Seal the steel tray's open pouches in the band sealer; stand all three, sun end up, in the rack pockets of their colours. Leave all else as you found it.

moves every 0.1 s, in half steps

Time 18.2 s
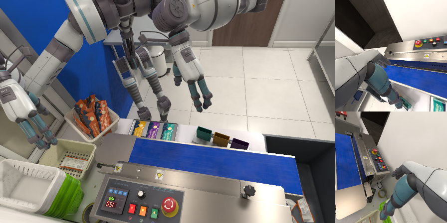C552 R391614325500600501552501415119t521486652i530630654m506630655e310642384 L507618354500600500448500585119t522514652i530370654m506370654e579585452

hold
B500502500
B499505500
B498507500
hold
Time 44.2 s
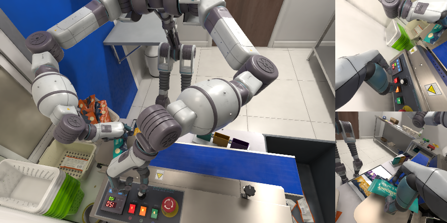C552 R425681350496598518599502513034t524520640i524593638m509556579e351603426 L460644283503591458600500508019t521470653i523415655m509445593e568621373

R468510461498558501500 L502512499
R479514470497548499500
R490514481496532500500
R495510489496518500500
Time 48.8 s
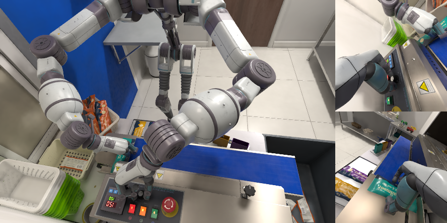C552 R429694338497599515598506482034t523520639i524593638m509556578e352608425 L461657282502591458600500505011t521468654i524427655m509445593e569627375

L504502498500534500500i501505500
L504502498500542500500i501505500
L504502498500542500500t500496499i500501499
L504502498500542500500t501491498i501506498m500500499
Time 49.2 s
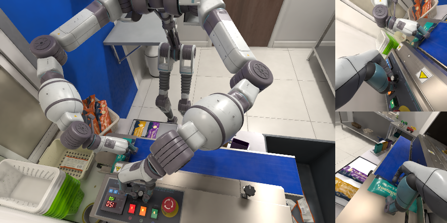C552 R429694338497599515598506482034t523520639i524593638m509556578e352608425 L461657282489590459597501476008t521466653i524429655m509445593e566628374

L506502500502542499500t501490498i501507497m500500497
L504502500501542497500t501492498i502509497m500501496
R498504501500502500500 L504502498499542498500t500493499i501510497m500500496
L506502498499542498500t500493499i502511497m500500496
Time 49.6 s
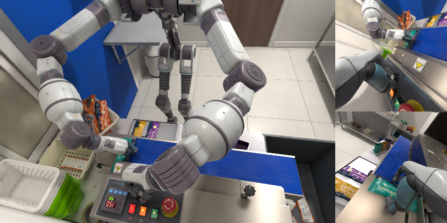C552 R429694338497599515598506481034t523520639i524593638m509556578e352607425 L461657281477590464585501447001t521459652i524430655m509446588e559626371

L508502499501542497500t501493498i502512496m500500497
L508502499501542497500t501493498i502514495m500500497
L508502499501540497500t501493498i503515495
L508502499501526497500t501493498i503516495m500500498
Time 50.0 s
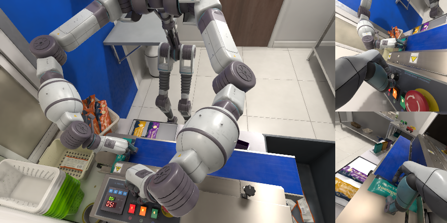C552 R429694338497599515598506481034t523520639i524594638m509556578e352607425 L460657281467590472566501425000t522457652i525431655m509446585e548622368

Lt501492498i503517494m500500498
L511502500t501491498
Lt501489497i503517493m500499498
Rt501510499 L511502500501494497500i503518493
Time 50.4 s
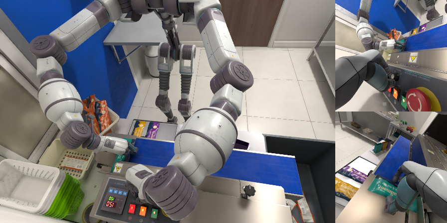C552 R429694338497599515598506481034t523520639i524594638m509556578e352607425 L460657282466590473565501424000t521456652i525432655m509445582e546621367

L509502501501474497500t502488497i503519493m500499498
L509502501499454498500t503488496i504519492
L509502501499442498500t504486496i504521492m500500498
L506502500499440498500t505484495i504522491
